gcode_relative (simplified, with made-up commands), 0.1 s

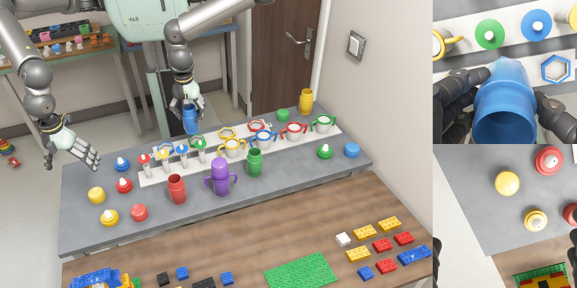R 616 -241 213, 0 0 -100, 0 100 0, 126, tips 0 -75 145, 23 74 147, 0 74 147, -23 74 147. L 405 124 202, 0 0 -100, -1 -100 0, 48, tips 0 34 144, 23 -23 146, 0 -32 147, -23 -24 146. Base. Camera 1356 236 933, -73 -2 -68, 4 100 -7

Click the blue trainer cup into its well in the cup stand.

T2 G91 G1 X-6.6 Y-27.9 Z-21.9 A-0.1 B0.2 C-0.7 S33.3
